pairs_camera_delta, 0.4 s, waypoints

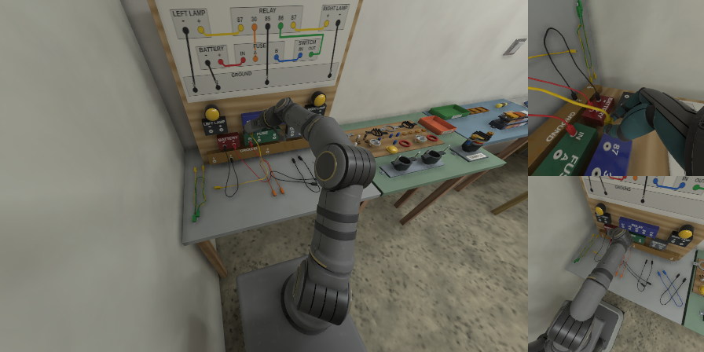R -55 -182 751, -14 0 99, -98 14 -14, 2, tips 13 28 105, 13 47 106, 6 37 53. Base. Head -15 48. Camera 669, 0 -67 -74

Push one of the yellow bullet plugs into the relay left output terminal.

position x=+0 y=-20 z=+34 rotation rx=-0.1 ry=-2.4 rz=-2.6 grip=-2 thumb thumb_x=+1 thumb_y=+13 thumb_z=-4 index index_x=+2 index_y=-12 index_z=-5 middle middle_x=+0 middle_y=+0 middle_z=+0 | base forward=+0 left=+0 turn_left=+0.0 | head pan=+0.1 tilt=+0.0
